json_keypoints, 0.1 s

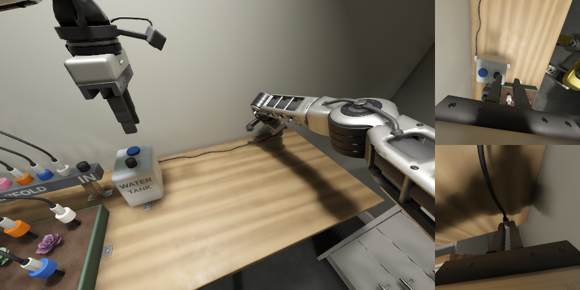R 669 -269 57, 29 -57 -77, 92 38 8, 11. L 382 172 282, 1 -1 -100, -96 -26 0, 24. Base. Head 0 40. Camera 125 0 440, 77 0 -64, 0 -100 0
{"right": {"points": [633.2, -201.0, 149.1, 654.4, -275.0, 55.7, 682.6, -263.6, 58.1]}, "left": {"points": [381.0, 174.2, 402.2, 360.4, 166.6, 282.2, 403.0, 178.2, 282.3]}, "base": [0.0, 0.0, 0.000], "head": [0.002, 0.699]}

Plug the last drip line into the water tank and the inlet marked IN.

{"right": {"points": [621.9, -220.3, 153.0, 635.2, -296.7, 60.8, 654.4, -291.0, 61.0]}, "left": {"points": [380.9, 174.1, 402.2, 360.1, 166.4, 282.2, 403.2, 178.2, 282.2]}, "head": [0.003, 0.700]}
